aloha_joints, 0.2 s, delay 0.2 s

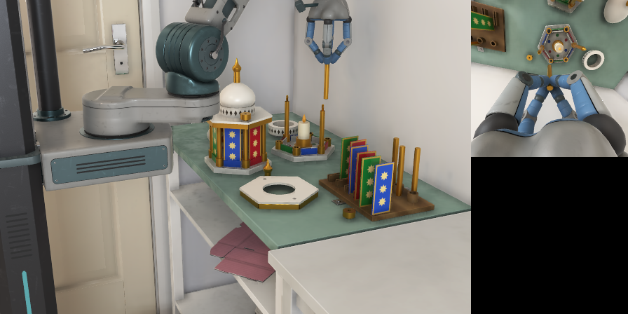R joints 25 -49 35 64 1 82 -33, 636 125 1020, 0 0 -100, 54 84 0, 6, tips 0 -12 157, 13 0 156, 0 13 157, -12 0 157. Torso joints 582. Base. Camera -173 -1286 1304, 34 88 -33, 93 -37 -1
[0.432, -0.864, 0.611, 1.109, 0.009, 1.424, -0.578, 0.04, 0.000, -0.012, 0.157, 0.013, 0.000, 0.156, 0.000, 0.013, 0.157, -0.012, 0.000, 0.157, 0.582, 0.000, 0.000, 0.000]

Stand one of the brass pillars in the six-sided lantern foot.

[0.332, -0.868, 0.697, 1.107, -0.005, 1.337, -0.461, 0.00, 0.000, 0.004, 0.147, -0.011, 0.000, 0.141, 0.000, -0.011, 0.141, 0.011, 0.000, 0.142, 0.582, 0.000, 0.000, 0.000]
